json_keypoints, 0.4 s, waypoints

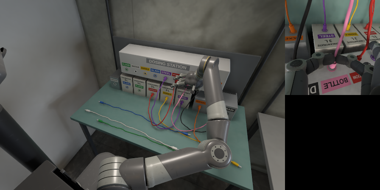R 733 -72 1055, 38 35 -86, -19 94 29, 0, tips 0 -6 159, 30 94 176, 0 15 159, -30 94 177. Base. Camera -73 -213 1648, 65 40 -65, 50 -86 -2
{"arm": {"points": [687.6, -113.5, 1158.5, 734.9, -81.3, 1052.5, 731.1, -62.6, 1058.4], "thumb": [0.0, -6.3, 158.5], "index": [30.3, 94.5, 176.5], "middle": [0.0, 15.1, 159.4], "ring": [-30.3, 93.9, 176.7]}, "base": [0.0, 0.0, 0.000]}

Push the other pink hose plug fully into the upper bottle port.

{"arm": {"points": [691.2, -114.5, 1158.7, 737.7, -82.0, 1052.5, 733.8, -63.3, 1058.4], "thumb": [0.0, 13.4, 142.9], "middle": [0.0, -14.4, 138.9], "ring": [-30.3, 94.1, 176.5]}, "base": [-0.2, 0.0, 0.000]}
